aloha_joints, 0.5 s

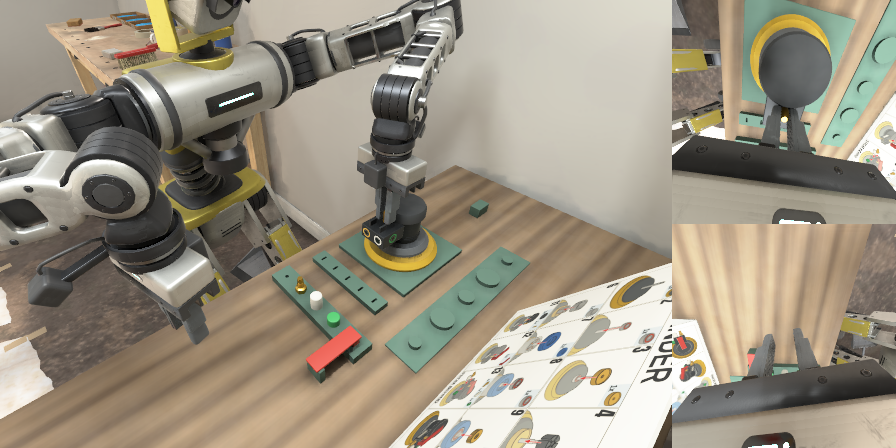R joints 98 74 -85 126 -80 99 -41, 337 -286 931, 0 1 -100, -100 -8 0, 27. L joints 111 30 -107 111 105 -78 -24, 383 80 899, 0 0 -100, 98 -20 1, 10. Torso joints 319. Base. Camera 639 -371 1289, -50 60 -63, 78 63 -1
[1.940, 0.517, -1.867, 1.945, 1.829, -1.356, -0.423, 0.10, 1.717, 1.287, -1.476, 2.201, -1.396, 1.730, -0.718, 0.25, 0.319, 0.000, 0.000, 0.000]

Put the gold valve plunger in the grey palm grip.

[1.911, 0.514, -1.884, 1.945, 1.798, -1.334, -0.418, 0.06, 1.716, 1.284, -1.477, 2.197, -1.396, 1.730, -0.719, 0.25, 0.318, 0.000, 0.000, 0.000]
